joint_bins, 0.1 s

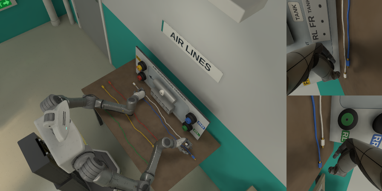R joints 24 38 -37 87 -18 -65 14, 708 -439 853, 22 -80 -56, 96 28 -2, 20, tips 14 26 134, 16 76 136, 7 47 81, -11 44 72. L joints 33 16 -48 80 -27 -81 17, 713 193 847, 26 79 -56, -95 32 1, 19, tips 14 -25 134, 16 -75 135, 7 -47 81, -10 -43 71. Torso joints 760. Base. Camera 131 -603 2493, 31 39 -87, 80 -61 1

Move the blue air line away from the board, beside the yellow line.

131 124 129 114 124 129 135 48 128 128 128 128 128 128 128 128 128 128 128 128 131 123 128 115 125 126 136 48 128 128 128 128 128 128 128 128 128 128 128 128 128 128 128 128
